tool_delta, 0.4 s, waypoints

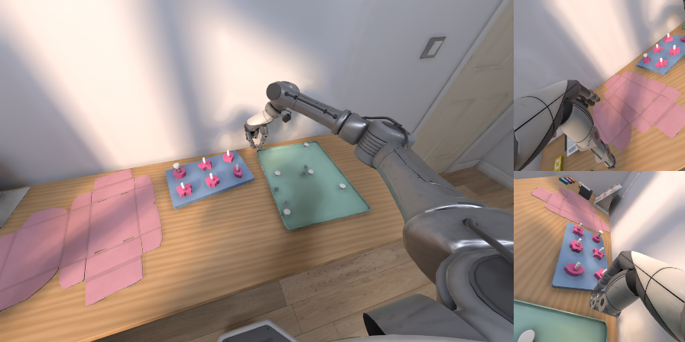R -4 476 637, 0 100 0, -100 0 -1, 5, tips 15 32 134, 18 58 136, 7 47 73, -11 45 64. L -566 272 106, 0 100 0, 26 0 -97, 104, tips 9 10 133, 25 -112 135, 7 -113 135, -11 -113 131. Base. Head -15 44. Camera 597, 0 70 71, 100 0 0

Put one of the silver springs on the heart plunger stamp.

R475612509500500526495t501508498i501492498m500500500r500500500 L500500500500500500500 B500500500
